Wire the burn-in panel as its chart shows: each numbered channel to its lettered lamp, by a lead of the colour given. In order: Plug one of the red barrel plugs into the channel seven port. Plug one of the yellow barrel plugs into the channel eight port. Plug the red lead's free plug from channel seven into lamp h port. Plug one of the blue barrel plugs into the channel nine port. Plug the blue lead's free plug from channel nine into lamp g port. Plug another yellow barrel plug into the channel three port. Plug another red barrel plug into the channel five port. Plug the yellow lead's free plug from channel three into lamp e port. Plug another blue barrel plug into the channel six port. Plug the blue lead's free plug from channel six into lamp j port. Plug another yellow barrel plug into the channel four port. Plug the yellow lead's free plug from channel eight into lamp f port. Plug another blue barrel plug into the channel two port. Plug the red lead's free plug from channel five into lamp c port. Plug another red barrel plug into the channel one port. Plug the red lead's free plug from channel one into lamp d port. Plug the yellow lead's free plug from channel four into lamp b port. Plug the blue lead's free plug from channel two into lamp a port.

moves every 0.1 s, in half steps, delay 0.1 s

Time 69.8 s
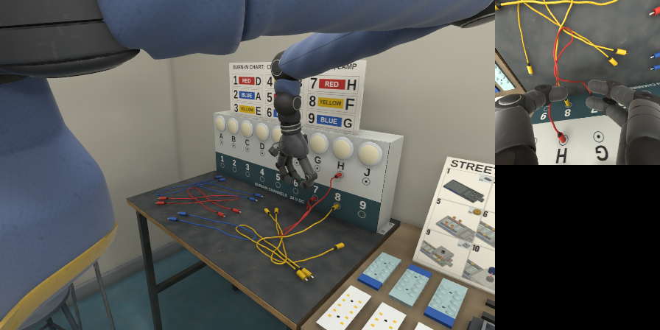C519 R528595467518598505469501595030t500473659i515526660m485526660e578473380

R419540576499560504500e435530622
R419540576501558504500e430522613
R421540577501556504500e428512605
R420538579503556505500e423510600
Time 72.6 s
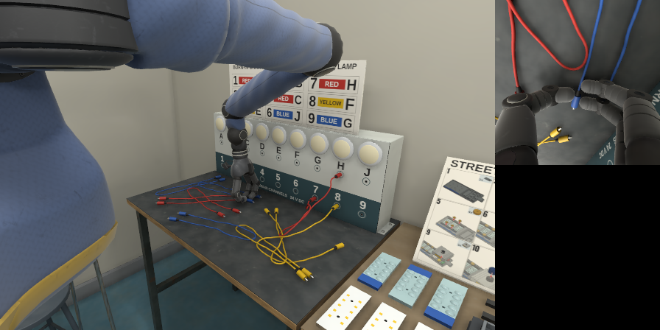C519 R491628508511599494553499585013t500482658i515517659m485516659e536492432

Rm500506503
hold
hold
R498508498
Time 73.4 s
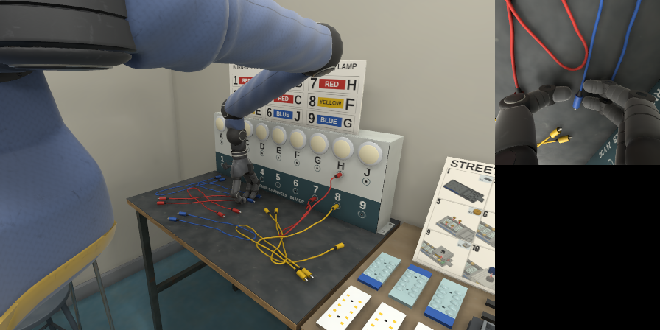C519 R491628508512599495553497585016t500480659i515518660m485519660e536493432

Rm500496500
Rt500504500i500496501m500497501
Rt500503500i500496501m500497501
Rt500498500m500502501
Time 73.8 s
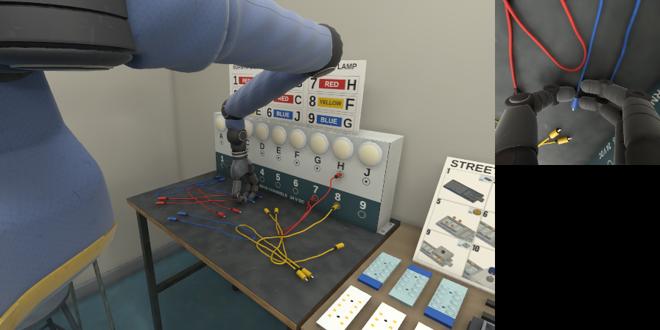C519 R491628508512599495553498585005t500486659i515514659m485513659e536493432

Ri500496501m500503501
hold
hold
Ri500497502
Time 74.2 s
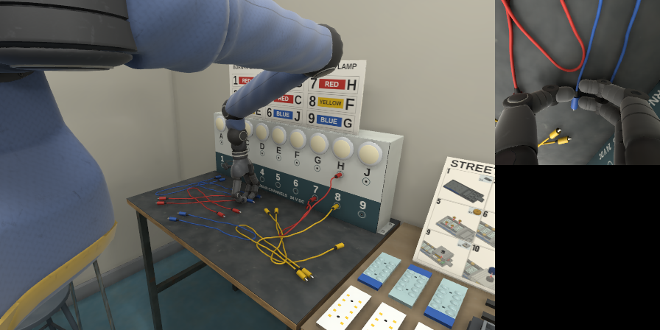C519 R491628508511599495553498585006t500484658i515511659m485513658e536493432

hold
Ri500497502
Ri500496501
hold
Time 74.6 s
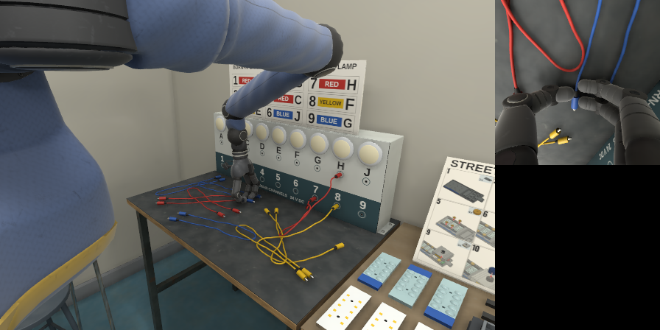C519 R491628508511599495553499585005t500483658i515509659m485513658e536493432

Ri500496501
hold
Ri500496501
Rt500501500i500501501m500502502
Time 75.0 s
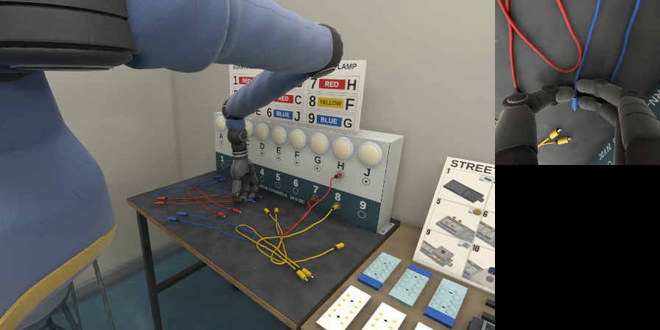C519 R491628508511599495553499585004t500483658i515507659m485513658e536493432

Rt500504499i500499500m500500501
hold
R499508496
R499502496m500499500
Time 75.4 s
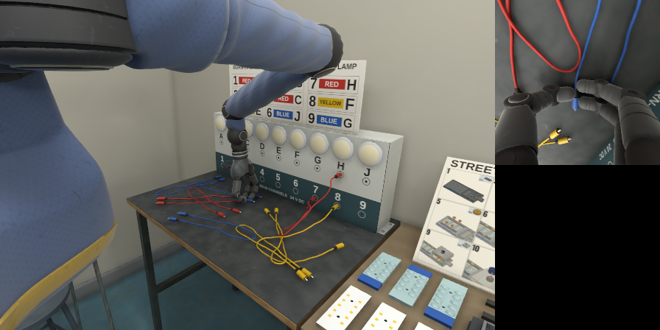C519 R491628508511599495553499585003t500485658i515508658m485513659e536493432

R499492496t500504498i500498500
R498480498i500497500m500498500
R498468498t500505498i500496499m500497499
R496464497m500496499e500478500
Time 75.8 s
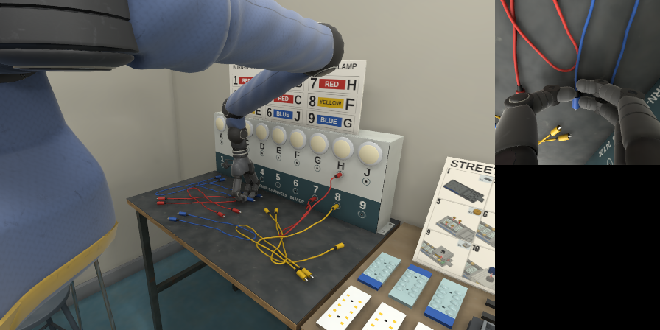C519 R491625508511599494553500585002t500485658i515507659m485513659e536491432

R496470497t500506497
R498480500i500496499
hold
Ri500496498m500495498
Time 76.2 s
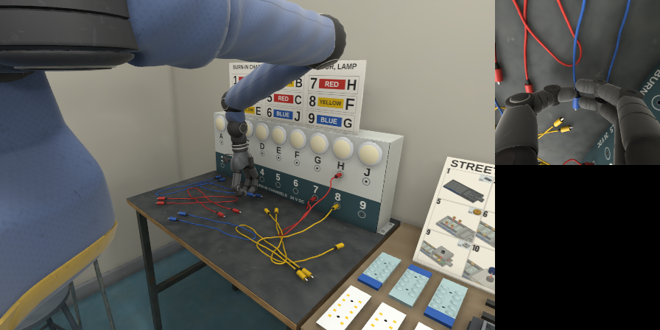C519 R491621508511599494553500585001t500486659i515506660m485513660e537488432

R498498500t500506497
hold
hold
R501480492500498500500
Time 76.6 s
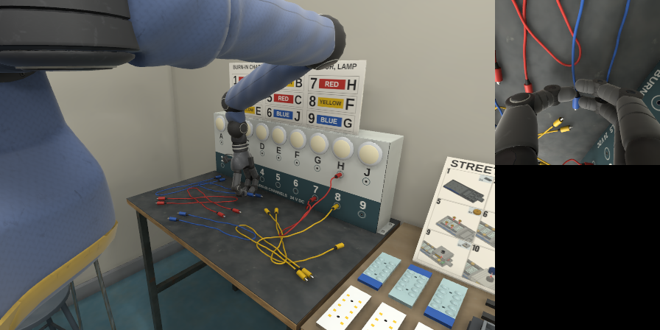C519 R491621508511599494553500585001t500486659i515506660m485513660e537488432

R509456483500494500500
R519426473500488500500
R525402464500482500500i500496498e541438463
R528390458500478500500t500508496i500495498m500494498e545426455
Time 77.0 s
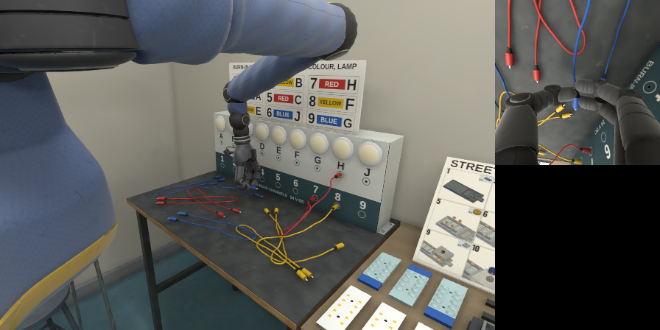C519 R495607503511599495545499589001t500486659i515506660m485513660e544478426

R531386455498474500500t500509495i500494497m500493497e539426456
R536388450496470499500t500510494i500493496m500492497
R543398443496468497500t500511493i500492495m500490496
R557416433498466498500t500513492i500491495m500489495
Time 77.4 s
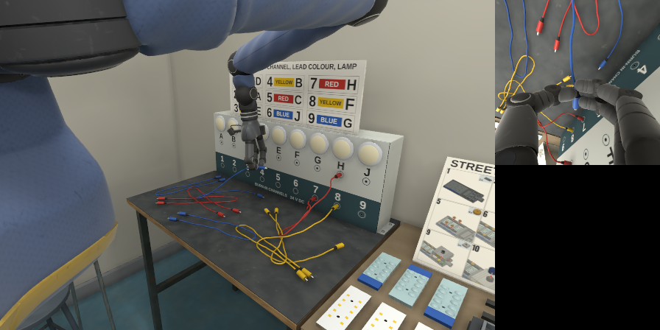C519 R504584492513599498525499597000t500487659i515505660m485513660e555463413

R570436421498464500500e563460410
R577462413496464499500e567474401
R582484409496462499500e566490396
R582500409496462497500m500489495
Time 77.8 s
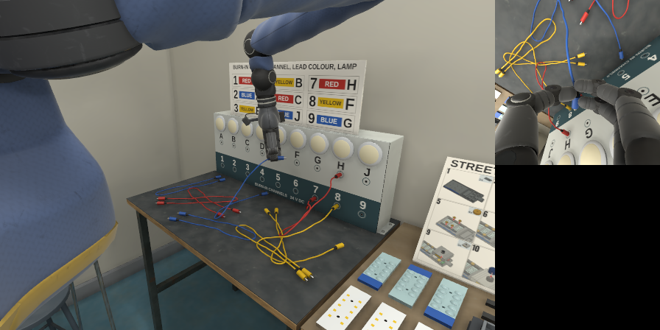C519 R521575475514599501497499600000t500487659i515504660m485512660e569456391

R584506410498462498500
R582510409498462498500
R582512407498464500500e554522374
R582512409498464500500e549522367
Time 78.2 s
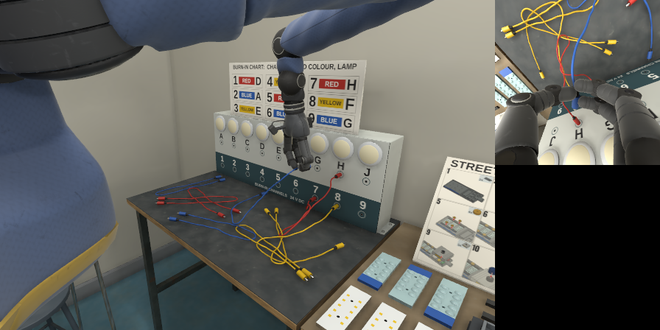C519 R542578453514599505466499594000t500487659i515504660m485512660e582460365

R584516412500464498500e541528365
R582532420500466498500
R580550431500468498500
R574574463500472498500
